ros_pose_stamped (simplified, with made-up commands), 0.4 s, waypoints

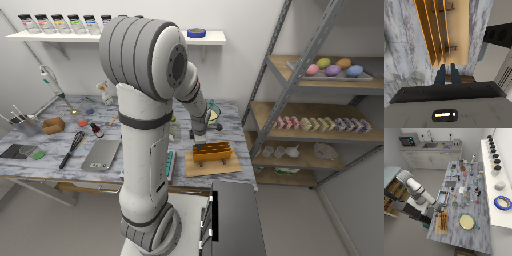R -55 -357 162, 1 -1 -100, -18 98 -1, 13. Base. Head -84 47. Camera -68 71 757, 7 -68 -73, -99 -11 0
pose: {position: {x: -0.0551, y: -0.3572, z: 0.1616}, orientation: {x: -0.092, y: 0.996, z: -0.005, w: 0.006}}
gripper: {position: 0.0128}
base: {forward: 0.0000, left: 0.0000, turn_left: 0.000}
head: {pan: -1.465, tilt: 0.820}

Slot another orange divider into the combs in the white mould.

pose: {position: {x: -0.1197, y: -0.3626, z: 0.1501}, orientation: {x: -0.109, y: 0.994, z: -0.005, w: 0.001}}
